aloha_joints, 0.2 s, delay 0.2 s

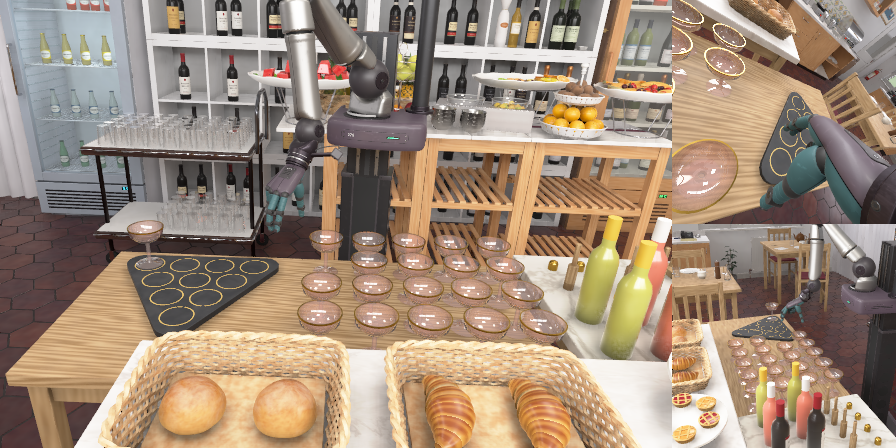R joints 41 48 12 133 1 -37 -16, 396 -151 151, 0 0 -100, 93 -37 0, 96, tips 15 -12 123, 23 105 124, 6 107 126, -10 40 66, -21 39 60. Torso joints 816. Base. Camera 1530 151 639, -91 -14 -39, -17 98 4
[0.714, 0.846, 0.214, 2.322, 0.021, -0.648, -0.272, 1.00, 0.015, -0.012, 0.123, 0.023, 0.105, 0.124, 0.006, 0.107, 0.126, -0.010, 0.040, 0.066, -0.021, 0.039, 0.060, 0.816, 0.000, 0.000, 0.000]

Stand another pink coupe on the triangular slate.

[0.529, 0.923, 0.276, 2.438, 0.162, -0.855, -0.305, 1.00, 0.015, -0.012, 0.123, 0.023, 0.105, 0.124, 0.006, 0.107, 0.126, -0.010, 0.040, 0.066, -0.021, 0.039, 0.060, 0.816, 0.000, 0.000, 0.000]
